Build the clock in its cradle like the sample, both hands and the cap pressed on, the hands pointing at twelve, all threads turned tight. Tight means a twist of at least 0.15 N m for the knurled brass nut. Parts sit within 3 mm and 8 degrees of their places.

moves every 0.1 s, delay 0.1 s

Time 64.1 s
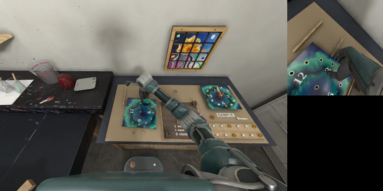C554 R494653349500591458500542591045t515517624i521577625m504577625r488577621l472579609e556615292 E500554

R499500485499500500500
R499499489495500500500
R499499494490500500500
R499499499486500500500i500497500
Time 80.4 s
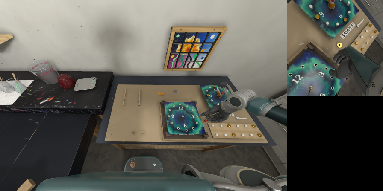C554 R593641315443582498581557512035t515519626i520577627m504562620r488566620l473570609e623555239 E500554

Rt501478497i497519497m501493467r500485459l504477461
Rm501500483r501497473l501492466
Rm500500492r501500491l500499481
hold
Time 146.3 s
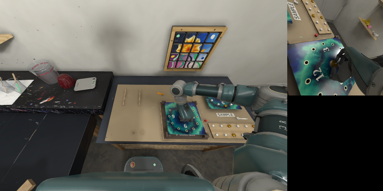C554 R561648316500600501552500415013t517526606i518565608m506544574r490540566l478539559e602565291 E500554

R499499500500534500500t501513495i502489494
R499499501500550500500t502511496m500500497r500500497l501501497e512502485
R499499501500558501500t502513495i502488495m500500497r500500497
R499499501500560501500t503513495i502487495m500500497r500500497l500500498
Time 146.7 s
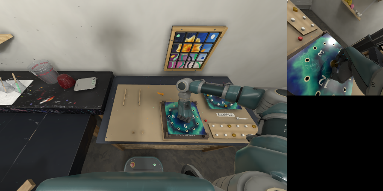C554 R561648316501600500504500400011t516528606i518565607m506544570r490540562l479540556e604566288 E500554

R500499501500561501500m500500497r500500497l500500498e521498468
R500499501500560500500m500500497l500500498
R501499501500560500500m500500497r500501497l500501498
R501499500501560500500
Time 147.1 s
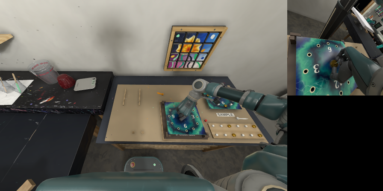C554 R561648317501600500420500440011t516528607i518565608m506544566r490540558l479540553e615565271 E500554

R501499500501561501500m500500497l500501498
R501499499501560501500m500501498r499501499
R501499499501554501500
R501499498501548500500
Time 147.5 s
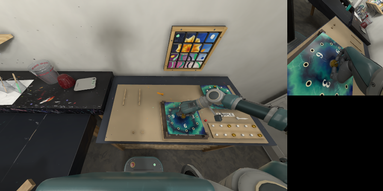C554 R561649317500600500400500510011t516528607i518565608m506544563r490541557l478541551e620563257 E500554

R500499498501542500500m500501499r500502499
R499499498501535500500
R499499498500530500500
R498498498500527501500t502511495i502489494l500501500
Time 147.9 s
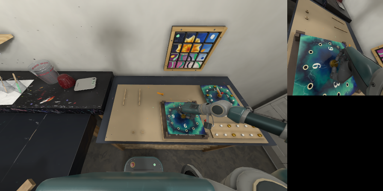C554 R562649317501600500424501565012t517528607i518565608m506546562r490543556l478541551e622559245 E500554

R498498498500526501500t502509495i502490495l500501499
R498499498500526500500t502509496i501491496
R498499498500526500500t502510496i502489495
R498499497500528500500t502511495i502488494
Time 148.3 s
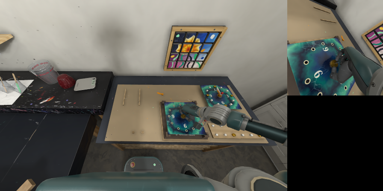C554 R562649317500600500453500588012t517528607i517565608m506546562r490543556l478542550e623559242 E500554

R498499497500532500500t503513494i503487493
R498499498500537500500l500500501
R498499498500545500500e497511524
R498499497500552500500
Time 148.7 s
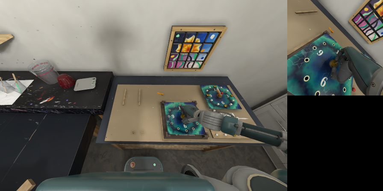C554 R562648316500600500503500600012t517528607i519565608m506546562r490543556l478542551e622562248 E500554

R498499498500553500500
R498499498500550500500
R498499498499545499500e483521542
R498499498499542499500
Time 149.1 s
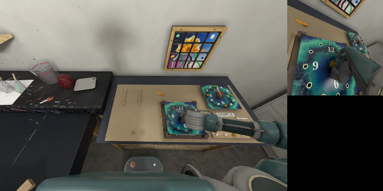C554 R562648316499600501567500575012t517528607i519565608m506546562r490543556l478542551e617571264 E500554

R498499498499540499500
R498499498499539500500
R498499499499539500500e483513524
R498499499499538500500
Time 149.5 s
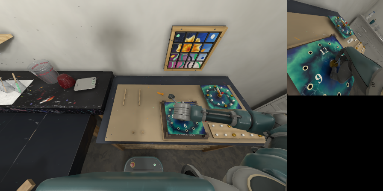C554 R562648315499600501594500535012t517528607i519565608m506546562r490543556l478542551e611576273 E500554

R498499499499533499500
R498499499499526499500
R498499499499515500500
Rt504511495i501488494
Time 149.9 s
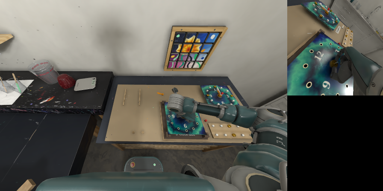C554 R561648315500600501600500492012t516528607i519565608m506546562r490543556l478542551e606582280 E500554

R499499499t504510496i500490495l501500500
Rt504511495i501489494
Rt503509496i501491496
R499499500500499500500t501504499i501496499
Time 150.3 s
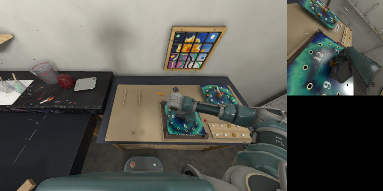C554 R561648315500600500600500492012t517528607i518565608m506546562r490543556l478542551e606582280 E500554

R499499500500497500500t499500500i501500500l499500500
R500499499500491500500t499499500i500501500
R500499499500483500500t499498500i500502500
R500499499501468500500t500497500i500502500e513486487
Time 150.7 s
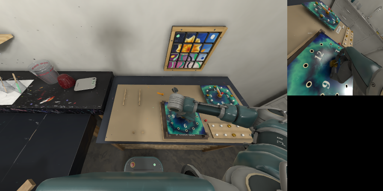C554 R561648315500600500600500504014t517527607i518567608m506546562r490543556l477542551e607581279 E500554

R501500499501453500500t500495500i500504500
R501500499500445499500t500497500
R500499499500443499500m500499502r500499502l501500501
R499499500501442500500t500501499m500499506r500498503l502497503
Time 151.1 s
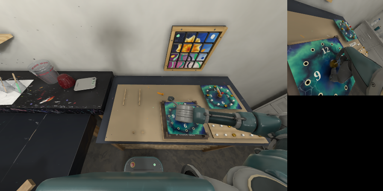C554 R562648315500600500579500561020t516523607i518570608m506545562r490543556l477542551e613575271 E500554

R499499500501442500500i499500499r500498506l502497504
R499499500501442500500m500500506r500499504l500499504
R499498501500444500500m500500505l500500503
R500498501500451501500m500499505r500500502
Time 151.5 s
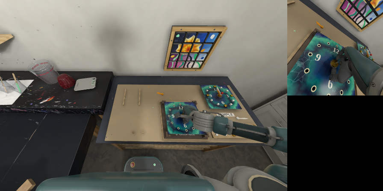C554 R562648316501600499500501600018t517524606i517570607m506544571r490541562l478540556e622562248 E500554

R500499502501459501500r500500502l501500502
R500499502501466501500r500500502
R499499502501471501500r500500502l500500502
R499498501501475501500r500500502
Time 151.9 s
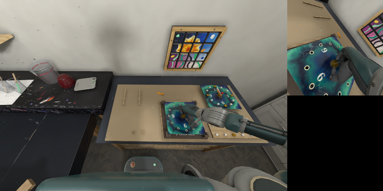C554 R562648317501600500450500587018t517524606i517570607m506543574r490541564l478540558e623559243 E500554

R499499500501480500500
R499499500501487500500r500499501
R498500500500494500500r500499501l501499501
R498500499500498500500
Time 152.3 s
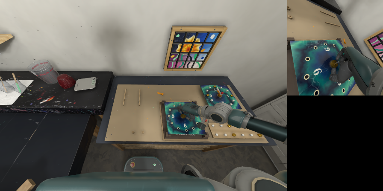C554 R562648317500600501434500575018t517524606i517570607m506543574r490540566l478539559e623559243 E500554

hold
hold
R499500499t501505500i501495500
R499500499500501500500
R499500499500502500500i501495500
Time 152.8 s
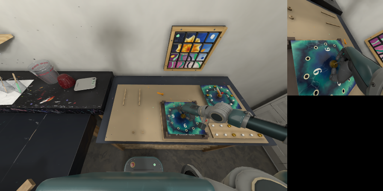C554 R562648317500600501434500575016t517525606i517569607m506543574r490540566l479539560e623559243 E500554

R499500499500502500500i500495500
R498500499500503500500t500499499i500498499
R498500499500506499500t500501499i500497498m500500499r500500498l500501498
R499501498499513499500t500503499i501496499m500500498r500500497
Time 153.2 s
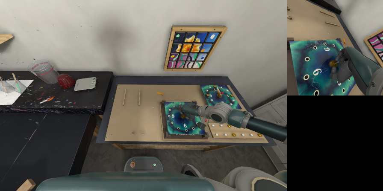C554 R562648317500600501436499577012t517527606i517565608m506543574r490540566l479539560e623559243 E500554

R499500497499521500500m500500497l500500498
R499501497500527500500t501504499i501496499r500501498l500500498
R500501497500531500500i500494498m500500498r500501498
R500501497500534500500t502504498m500500498r500501498l500501498
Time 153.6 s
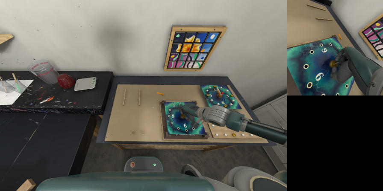C554 R562648317500600500463500593011t516528606i518565608m506543571r490541563l478539557e623559243 E500554

R500501498500535500500t502505498i501493497m500500498r500500498
R500501498500536500500t502506498m500500498l501501498
R500502497500536500500i502492497r500501498
R499502497500537500500t502507497i501491496m500501498
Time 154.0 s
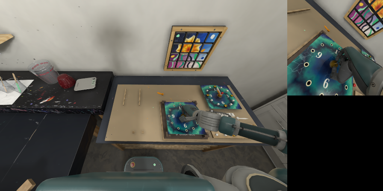C554 R562648317500600501505499600011t516528606i518565608m507543568r490541561l478540555e622562247 E500554

R499502497499537499500
R499502497499536499500t503508497i501490496m500500498r500500499l500500499e489518533
R499502497499536500500
R499502497499536500500t504509496i502489495m500500499r499501498l500500499
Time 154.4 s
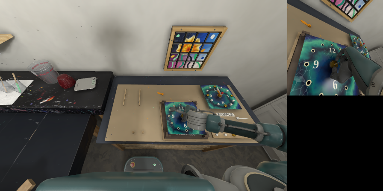C554 R562648316500600501558499582011t515529606i518565608m507544566r490542559l479541554e617572262 E500554

R499499499500490499500
Rt504511495i501488494m500501499l500501499
hold
Rt501514494i502486494m500500498r500500499l500500499
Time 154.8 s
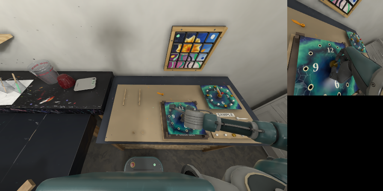C554 R562648316500600502556498583011t519528607i518565608m507545565r490543558l478541552e618571260 E500554

hold
R499501499t501515493i503485493m500500499r500501499l500500499
R499502499499502500500t501516492i502484492
R499503498498505500500
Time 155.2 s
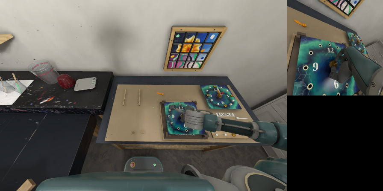C554 R562648316500600502556499583011t519528607i519564608m507545563r490543557l478541552e618571260 E500554

R499504498498509500500t501517491i503483491
R499503498499513500500r500500499
R499503498499514500500
R499503497499514500500
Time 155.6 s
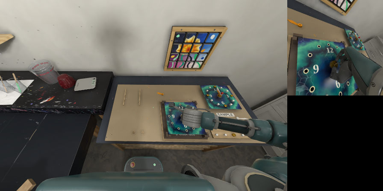C554 R562648316500600501565500576011t516528607i518564608m507545563r490543556l478542551e617573263 E500554

R499503497499514500500
R499504497499513500500
R499504497499510500500
R499499499500498500500
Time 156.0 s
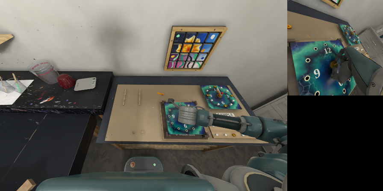C554 R562648316500600501578500563011t514528607i519565608m507545563r490543556l478542551e615576267 E500554

Rt507517492m500500499
hold
hold
R499500499
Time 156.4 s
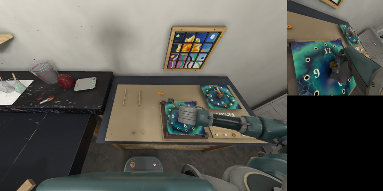C554 R562647316500600501576500565011t515528607i518564608m507545562r490543556l478542551e615575266 E500554

Rt504513494i501487494
R499500499500500500500t501505498i500495498
R499500499500498500500t500499500i501500500
R499501498500491499500t501498500i501501500
R499501498499483499500t500497500i500503500
R499501499499476500500t500497500i500503500
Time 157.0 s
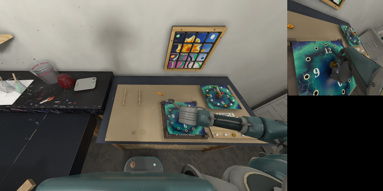C554 R562648316500600500570500571013t515527607i519565608m507545562r490543556l478542551e616574264 E500554

R499501499500472500500t500496500i499505500m500500502r500499501l500499501
R499501499501474500500t501498500m500499506r500499502l500500503
R499500499501480500500t501499499m500499508r500498506l501499503
R499499500501489500500i499500499m500499507r500499504l501497504
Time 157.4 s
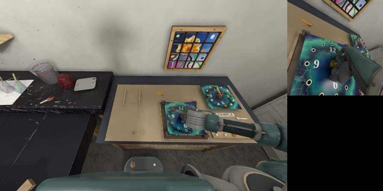C554 R562648316500600500541500591019t516523607i518570608m507544567r490542558l478541553e620569255 E500554

Rm500500505r500499506l501498504
Rt501501500m500500503r500499505l501499504
Rm500500502r500499503l500501503
Rr500500502l500500502
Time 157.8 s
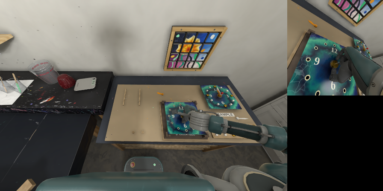C554 R562648316500600500535500594018t517524606i517570607m507543573r490540565l479539558e620568254 E500554

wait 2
Rt500505500i500495500
R499500499499500501500
Ri500495500
R500499499500501500500t500500499i500498499
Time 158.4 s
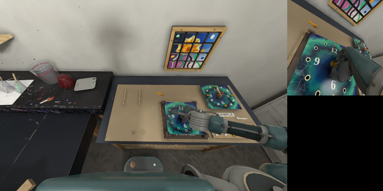C554 R562648316500600499535501594012t517527607i517567608m507543574r490540566l478539560e620568254 E500554

R500500499500502500500t500506497i501492497m500500498r500500498l501501498
R499500499500503500500t501512495i502487494m500500497r500500497
R499500499500506500500m500500497r500500497l501500497
R499500499500509499500t502514495i503486494m500500497r500500497l500500498
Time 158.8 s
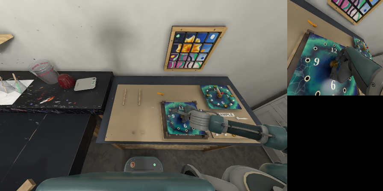C554 R562648316499600499537501593012t517527606i517566607m507543572r490540564l479539558e620568255 E500554

R499500499500510499500t502512496i502488495m500500497r500500497l500500498
R499500499500510500500t503514495i502486494m500500497r500500497l501501498
R499501499500510500500t504516493i502485492m500500497r500500497l501501498
R499501498500510500500i503485492m500500497l500501498
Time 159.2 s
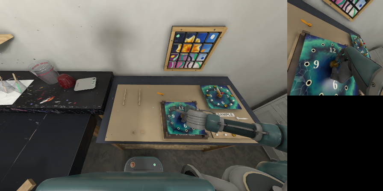C554 R562648316500600500549500587011t515528607i517565608m507543568r490540561l479540555e619570258 E500554

R499501499500509500500m500500497r500501497l500500498e498501508
R499501499500508500500l500500498
R498501499500506500500t505516493m500501498l500501498
R499501499500504500500
